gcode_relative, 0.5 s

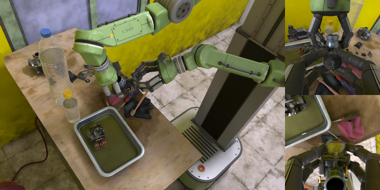R 527 -221 162, -33 5 -94, -43 -90 10, 34, tips 19 -18 146, 18 32 146, -18 29 146, -18 -33 146. L 456 -183 196, 74 -48 -47, -49 -86 10, 14, tips 20 14 145, 18 -16 145, -18 -14 144, -18 14 145. Camera 852 240 826, -45 -44 -77, -77 63 9

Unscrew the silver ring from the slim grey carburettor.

T1 G91 G1 X0.3 Y-0.8 Z0.4 A5.3 B-3.6 C-3.2 S18.6
T2 G91 G1 X-0.2 Y0.1 Z-0.2 A-41.0 B35.6 C16.3 S0.0
